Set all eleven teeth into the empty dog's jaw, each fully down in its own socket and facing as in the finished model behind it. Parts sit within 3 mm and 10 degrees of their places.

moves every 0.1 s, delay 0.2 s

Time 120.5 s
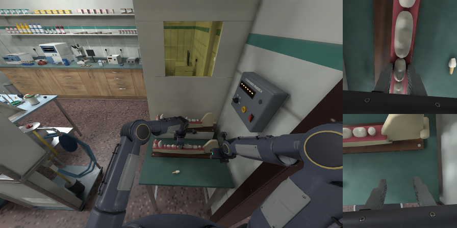C538 R565656342500594534600500500046e570540273 L513675374499600500497500400026e464582324

L499488499
L499478497
L497478489500498499500
L493489478500496499497
L489505466500494499507e485482492
L488520455499493500500
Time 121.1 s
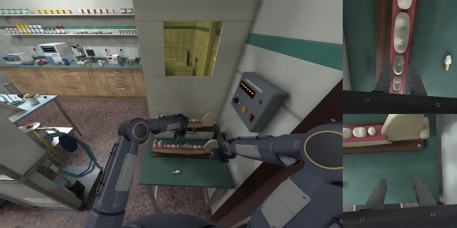C538 R565656342500594534600500500046e570540272 L513668371500600500499500400026e461575320

L484531442495492501490
L485530451498492499497
L486526455499492499500
L487526456499492499500
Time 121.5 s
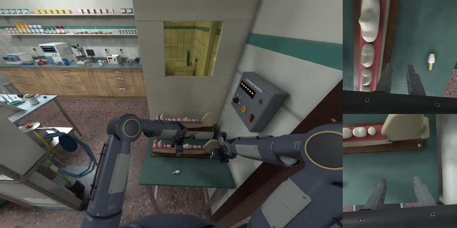C538 R565656342500594534600500500046e570540272 L508675355501600501509501400023e457569317

L490520464499494499500
L492513474500496500500
L495507485500497500500
hold
